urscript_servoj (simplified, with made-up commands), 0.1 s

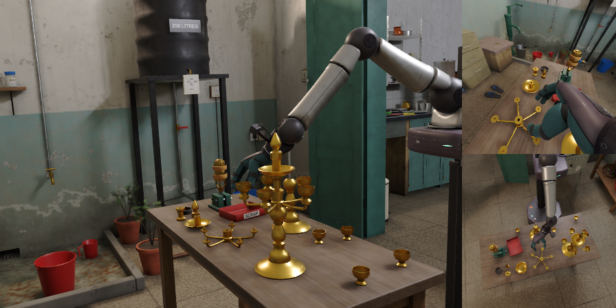R joints 10 61 7 75 99 -34 -31, 737 -152 160, 47 7 -88, 15 -99 0, 53, tips 15 13 125, 24 81 126, 6 80 125, -10 40 66, -22 39 59. Torso joints 737. Base. Camera 1190 1016 462, -34 -93 -15, -94 35 -5
servoj([0.1733, 1.0572, 0.1138, 1.3038, 1.7327, -0.5865, -0.5358])
rq_move(115)
set_thumb([0.015, 0.013, 0.125])
set_index([0.024, 0.081, 0.126])
set_middle([0.006, 0.080, 0.125])
set_ring([-0.010, 0.040, 0.066])
set_little([-0.022, 0.039, 0.059])
set_torso([0.737])
set_base([0.000, 0.000, 0.0000])

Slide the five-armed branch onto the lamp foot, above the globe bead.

servoj([0.1444, 1.2312, 0.0849, 1.1517, 1.7084, -0.5702, -0.4909])
rq_move(116)
set_little([-0.021, 0.039, 0.059])
